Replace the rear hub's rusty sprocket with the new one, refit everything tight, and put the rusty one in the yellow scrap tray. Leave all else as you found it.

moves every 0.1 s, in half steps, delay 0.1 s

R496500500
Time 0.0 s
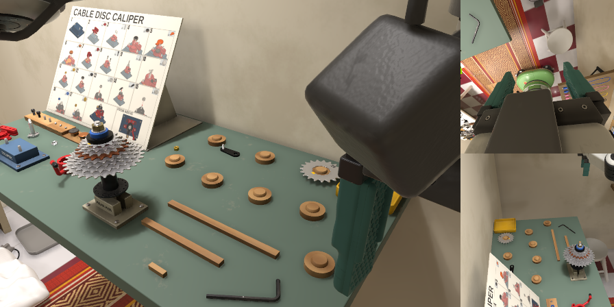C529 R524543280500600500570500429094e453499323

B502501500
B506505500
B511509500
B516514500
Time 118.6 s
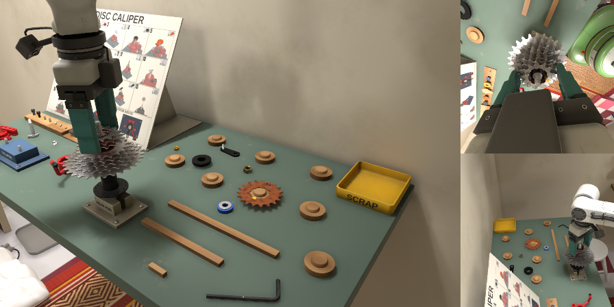C529 R445565381500600500494500400070e368501354

R500504500
hold
hold
R500504500
R500506500500498500500
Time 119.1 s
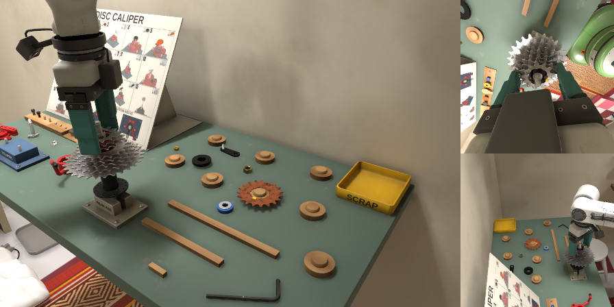C529 R445565381500600500494500400070e368502353

R500506500
R500506500
R500508500
R500510500
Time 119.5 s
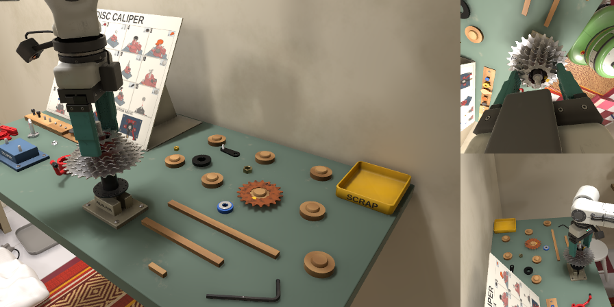C529 R445566381500600500495500400070e368502353

hold
R500506500500500500515
hold
hold
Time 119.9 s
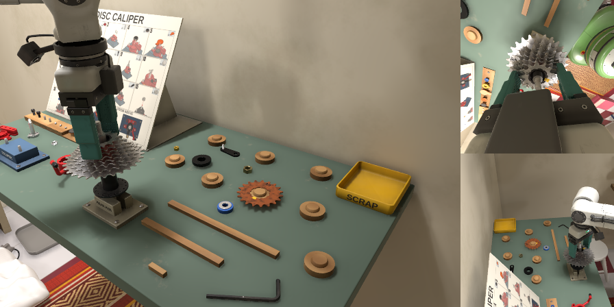C529 R445567381500600500495500400070e368503353

hold
hold
hold
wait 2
R500484500
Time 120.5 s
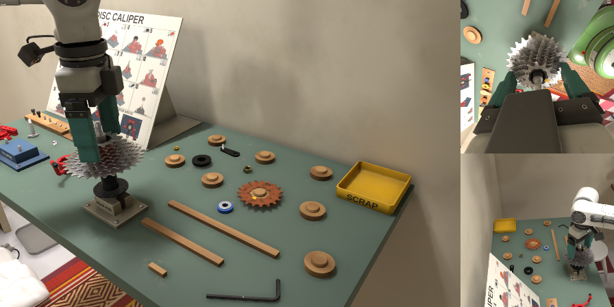C529 R445568381500600500495500400085e368503353

R500466500
R498446499
R502436501500496500472
R511444511500480500500
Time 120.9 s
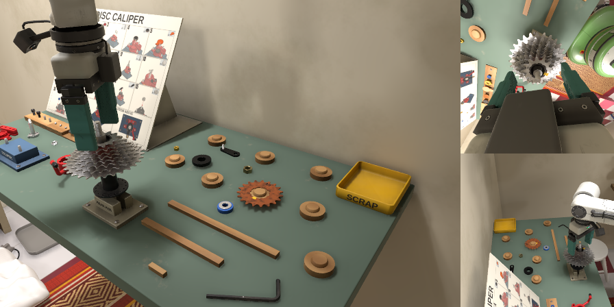C529 R445561381500600500495500400085e367500354

R525462523500460500500
R542486546500434500500
R558504563500412500500e562524554
R569522574500402500500
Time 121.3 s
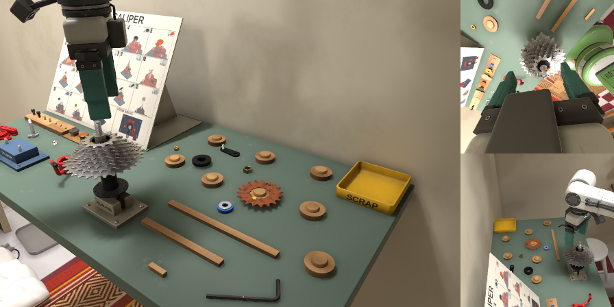C529 R449552385500600500515500401085e372499360

R572532576502400501500
R570544572502402501500
R568554572503402499500
R562566569503400499500e578542522
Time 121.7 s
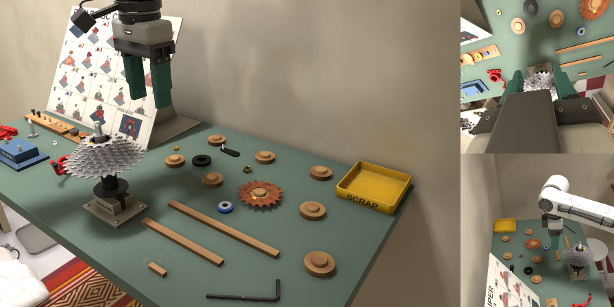C529 R464558402499600499580500441057e389507370

R558574563503400499500e576540516
R549580553502400501500e571544506
R541584543500400500500e564548496
R526576530503400499500e548546488
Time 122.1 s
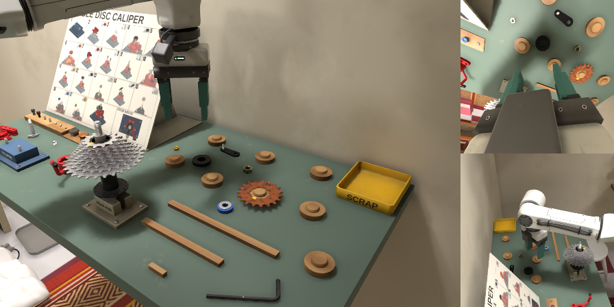C529 R477572415500600499600501508057e405516374

R514564519503404499500e532542481
R505546509503422499500
R501532503502442501500
R500516500502468501500
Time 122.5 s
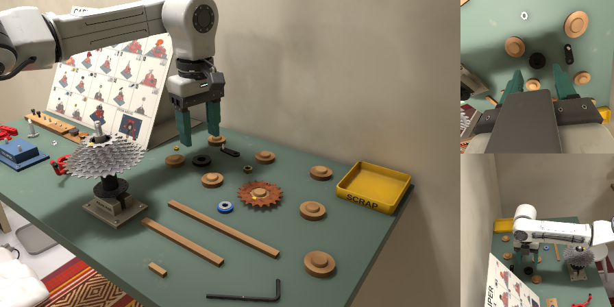C529 R480585419500600499574500568057e413525370

R500508500
hold
hold
hold
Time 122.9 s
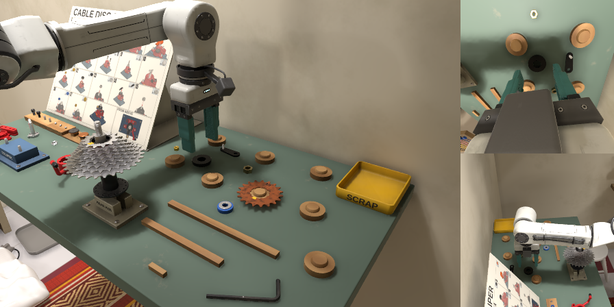C529 R481587419500600500563500577057e414527369

R500512500
R500522500
R500534500
R500538500
R500538500
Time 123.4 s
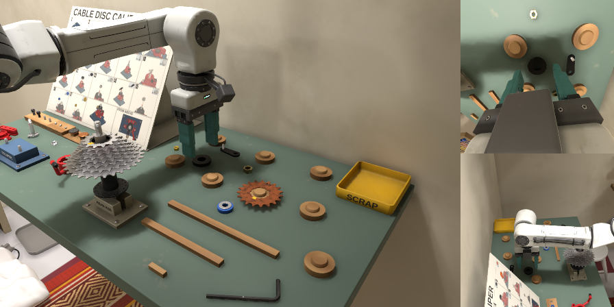C529 R480590419500600500563500577057e415528368

R500532500
R498520499
hold
hold
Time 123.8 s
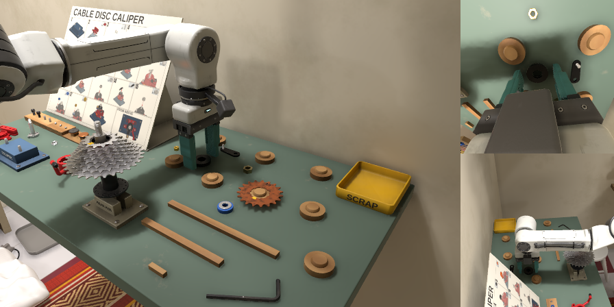C529 R480597419500600500564500577057e417530367

R500500500500500500460
R500502500500500500460
R500502500500500500460
hold
R500500500500500500460
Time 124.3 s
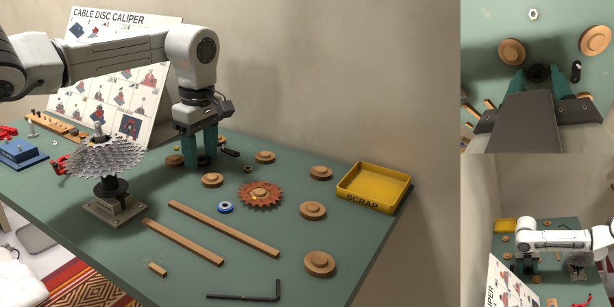C529 R480597419500600500564500577045e416530367

R500500500500500500460
hold
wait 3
R500488500e495490507
R500472500e490486509
